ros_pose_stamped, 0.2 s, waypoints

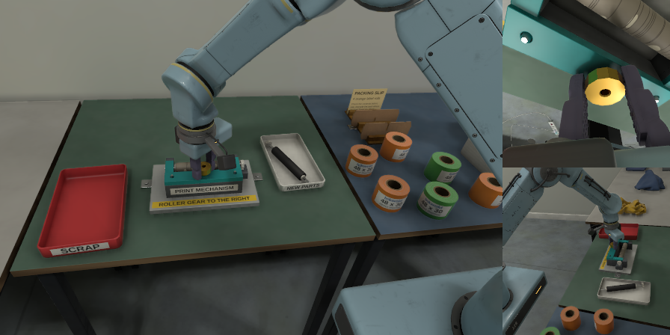R 442 417 75, 0 0 -100, 67 -74 0, 28. Camera -63 432 510, 75 -18 -64, -18 -98 7
pose: {position: {x: 0.4418, y: 0.4174, z: 0.0752}, orientation: {x: 0.933, y: 0.359, z: -0.002, w: 0.001}}
gripper: {position: 0.0280}

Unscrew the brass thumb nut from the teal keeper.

pose: {position: {x: 0.4380, y: 0.4114, z: 0.0752}, orientation: {x: 0.811, y: 0.585, z: -0.001, w: 0.001}}
gripper: {position: 0.0184}
